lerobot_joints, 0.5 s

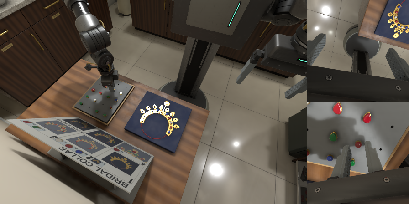R joints 102 49 -123 111 -66 -1 34, 464 -362 49, 0 0 -100, -90 -43 1, 26. L joints 142 18 -122 97 -72 47 163, 500 180 383, 0 0 -100, 0 -100 0, 110. Torso joints 687. Base. Camera 826 -6 679, -49 -17 -85, -37 93 3
{"right_j1.pos": 102.0, "right_j2.pos": 49.1, "right_j3.pos": -122.6, "right_j4.pos": 111.5, "right_j5.pos": -65.6, "right_j6.pos": -0.9, "right_j7.pos": 34.2, "right_grip.pos": 23, "left_j1.pos": 141.7, "left_j2.pos": 18.1, "left_j3.pos": -121.7, "left_j4.pos": 97.3, "left_j5.pos": -72.1, "left_j6.pos": 46.5, "left_j7.pos": 162.6, "left_grip.pos": 100, "t1.pos": 687.2, "forward.pos": 0.0, "left.pos": 0.0, "turn_left.pos": 0.0}

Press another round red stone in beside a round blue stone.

{"right_j1.pos": 99.7, "right_j2.pos": 48.8, "right_j3.pos": -122.8, "right_j4.pos": 110.3, "right_j5.pos": -64.2, "right_j6.pos": -2.5, "right_j7.pos": 33.4, "right_grip.pos": 23, "left_j1.pos": 141.7, "left_j2.pos": 18.1, "left_j3.pos": -121.7, "left_j4.pos": 97.3, "left_j5.pos": -72.1, "left_j6.pos": 46.5, "left_j7.pos": 162.6, "left_grip.pos": 100, "t1.pos": 687.3, "forward.pos": 0.0, "left.pos": 0.0, "turn_left.pos": 0.0}
